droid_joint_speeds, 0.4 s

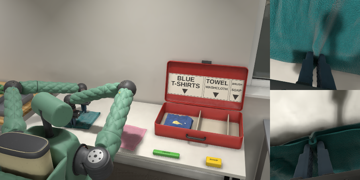R joints 108 0 -111 96 107 -68 85, 643 262 19, 0 0 -100, -7 100 0, 10. L joints 108 44 -118 94 102 -74 50, 843 277 18, 0 0 -100, -8 100 0, 8. Torso joints 457. Base. Camera -818 -755 1146, 85 30 -44, 32 -95 -3

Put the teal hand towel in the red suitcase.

[0.02, 0.01, 0.03, 0.01, 0.02, -0.03, 0.00, 0.95, 0.03, 0.01, 0.02, 0.01, 0.01, -0.04, 0.00, 0.96, 0.000, 0.000, 0.000, 0.000]
